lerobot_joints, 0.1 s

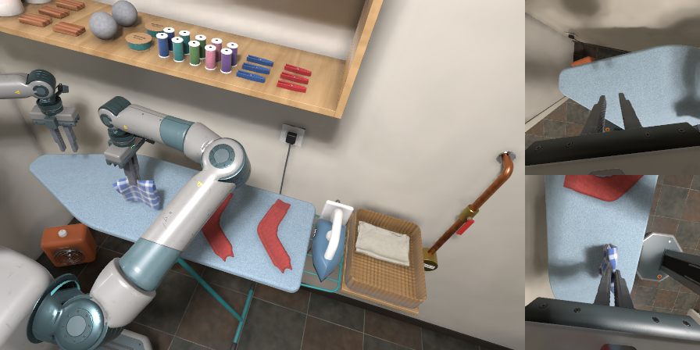R joints 120 27 -98 111 -63 86 -8, 501 -71 1056, 1 1 -100, -100 1 -1, 8. L joints 116 43 -107 101 -72 88 -108, 599 256 999, 0 0 -100, 31 -95 0, 30. Torso joints 611. Base. Camera -83 -561 1844, 69 10 -72, 26 -96 11
{"right_j1.pos": 120.1, "right_j2.pos": 26.8, "right_j3.pos": -97.6, "right_j4.pos": 111.0, "right_j5.pos": -63.4, "right_j6.pos": 86.0, "right_j7.pos": -7.7, "right_grip.pos": 6, "left_j1.pos": 116.2, "left_j2.pos": 43.2, "left_j3.pos": -107.4, "left_j4.pos": 101.0, "left_j5.pos": -71.6, "left_j6.pos": 87.6, "left_j7.pos": -107.5, "left_grip.pos": 24, "t1.pos": 610.6, "forward.pos": 0.0, "left.pos": 0.0, "turn_left.pos": 0.0}

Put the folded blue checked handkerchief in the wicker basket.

{"right_j1.pos": 122.0, "right_j2.pos": 35.9, "right_j3.pos": -97.3, "right_j4.pos": 117.0, "right_j5.pos": -61.9, "right_j6.pos": 88.8, "right_j7.pos": -10.3, "right_grip.pos": 4, "left_j1.pos": 114.7, "left_j2.pos": 36.1, "left_j3.pos": -106.3, "left_j4.pos": 98.5, "left_j5.pos": -70.8, "left_j6.pos": 86.0, "left_j7.pos": -104.8, "left_grip.pos": 24, "t1.pos": 611.9, "forward.pos": 0.1, "left.pos": 0.1, "turn_left.pos": 0.0}
